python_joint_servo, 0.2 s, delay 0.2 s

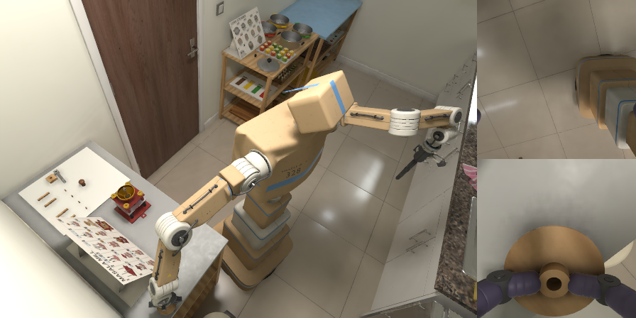R joints 4 88 -69 67 -26 19 20, 106 -696 41, 0 0 -100, 50 87 0, 18, tips 0 -19 130, 0 16 130. L joints 126 -13 104 91 83 34 -76, 385 414 403, 0 0 -100, 0 -100 0, 126, tips 0 75 146, 0 -74 147. Torso joints 643. Base. Camera 355 -690 1305, -41 45 -79, 64 76 10
right.servo_j([0.071, 1.539, -1.198, 1.165, -0.461, 0.328, 0.344])
right.gripper.move(0.018)
right.move_thumb(0.000, -0.019, 0.130)
right.move_index(0.000, 0.016, 0.130)
left.servo_j([2.191, -0.219, 1.823, 1.594, 1.456, 0.597, -1.331])
left.gripper.move(0.126)
left.move_thumb(0.000, 0.075, 0.146)
left.move_index(0.000, -0.074, 0.147)
torso.move(0.643)
base.move(0.000, 0.000, 0.000)

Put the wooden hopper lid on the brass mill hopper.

right.servo_j([0.148, 1.766, -1.096, 1.617, -0.613, 0.156, 0.518])
right.gripper.move(0.003)
right.move_thumb(0.000, -0.014, 0.128)
right.move_index(0.000, 0.007, 0.127)
left.servo_j([2.191, -0.221, 1.823, 1.595, 1.457, 0.598, -1.331])
